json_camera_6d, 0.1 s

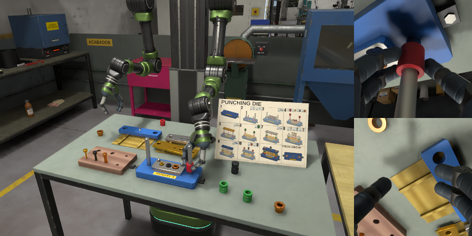R -337 -40 1383, 3 91 40, 75 -29 60, 49, tips 0 -34 146, 12 32 147, -12 32 147. L 54 185 1043, -34 92 20, 55 37 -75, 22, tips 0 19 145, 12 -21 146, -12 -19 146. Base. Camera 1540, -2 -92 -40
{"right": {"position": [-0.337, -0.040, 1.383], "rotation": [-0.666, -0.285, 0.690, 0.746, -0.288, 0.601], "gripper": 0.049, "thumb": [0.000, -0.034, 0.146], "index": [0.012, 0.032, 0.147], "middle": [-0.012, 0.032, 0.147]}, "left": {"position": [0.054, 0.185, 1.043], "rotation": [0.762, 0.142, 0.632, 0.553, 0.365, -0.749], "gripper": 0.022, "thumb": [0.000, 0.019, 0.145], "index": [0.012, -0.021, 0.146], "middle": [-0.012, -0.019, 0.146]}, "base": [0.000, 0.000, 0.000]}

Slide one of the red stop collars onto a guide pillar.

{"right": {"position": [-0.337, -0.041, 1.383], "rotation": [-0.666, -0.285, 0.690, 0.746, -0.288, 0.601], "gripper": 0.049, "thumb": [0.000, -0.034, 0.146], "index": [0.012, 0.032, 0.147], "middle": [-0.012, 0.033, 0.146]}, "left": {"position": [0.055, 0.199, 1.048], "rotation": [0.761, 0.143, 0.633, 0.554, 0.363, -0.749], "gripper": 0.007, "thumb": [0.000, 0.006, 0.141], "index": [0.012, -0.010, 0.143], "middle": [-0.012, -0.009, 0.143]}, "base": [0.000, 0.000, 0.000]}
